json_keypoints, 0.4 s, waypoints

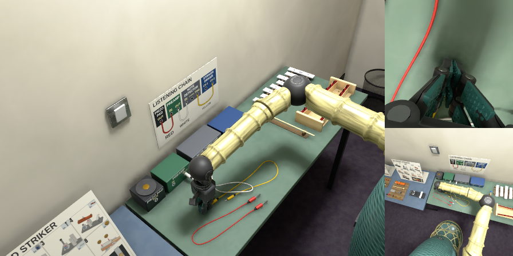R 681 151 20, 1 -1 -100, 99 -12 1, 2. Camera 143 692 1133, 53 -52 -67, -75 -66 -9
{"arm": {"points": [680.6, 152.4, 140.1, 670.2, 152.7, 20.1, 692.2, 150.1, 20.2]}}

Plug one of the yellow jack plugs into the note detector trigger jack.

{"arm": {"points": [682.4, 159.9, 139.7, 662.2, 161.9, 19.5, 705.3, 156.9, 20.0]}}
